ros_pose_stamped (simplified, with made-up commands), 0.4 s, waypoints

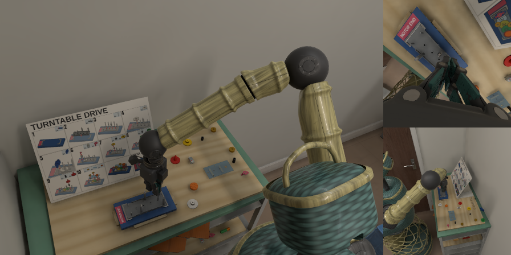R 526 175 105, 0 0 -100, 56 -83 0, 2. Camera -80 359 1059, 63 -32 -71, -37 -92 8
pose: {position: {x: 0.5259, y: 0.1754, z: 0.1047}, orientation: {x: 0.957, y: 0.291, z: -0.001, w: 0.001}}
gripper: {position: 0.0023}

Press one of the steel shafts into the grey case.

pose: {position: {x: 0.5265, y: 0.1751, z: 0.1007}, orientation: {x: 0.957, y: 0.291, z: -0.001, w: 0.000}}
gripper: {position: 0.0000}
